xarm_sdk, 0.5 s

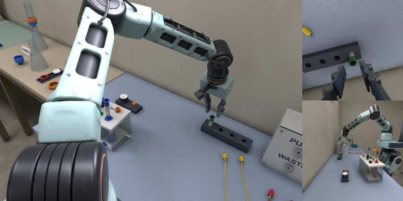R 643 1 885, 30 0 -96, 0 100 0, 34. Base. Camera -39 -191 1443, 64 46 -62, 60 -80 2
arm.set_servo_cartesian([643.1, 1.0, 885.2, -180.0, 17.2, -180.0])
arm.set_gripper_position(211)
base.move(0.0, 0.0, 0.0)

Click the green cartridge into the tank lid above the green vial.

arm.set_servo_cartesian([646.7, 3.4, 870.9, -179.7, 17.4, -180.0])
base.move(0.0, 0.3, 0.0)
